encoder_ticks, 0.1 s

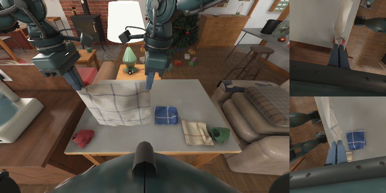R joints 144 12 -129 102 -34 59 -32, 394 -13 1092, 0 14 -99, 100 0 0, 2. L joints 118 57 -97 114 -68 96 -31, 387 224 1093, 0 -5 -100, -100 -1 0, 2. Torso joints 389. Base. Head 0 45. Camera 111 0 1320, 71 0 -71, 0 -100 0
3685,2183,584,3213,1666,2725,1680,2,3391,2692,940,3349,1279,3139,1695,2,389,0,0,2048,2048,2561

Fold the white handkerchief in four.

3685,2183,584,3213,1665,2725,1680,3,3391,2692,940,3349,1279,3139,1695,3,389,0,0,2048,2048,2561
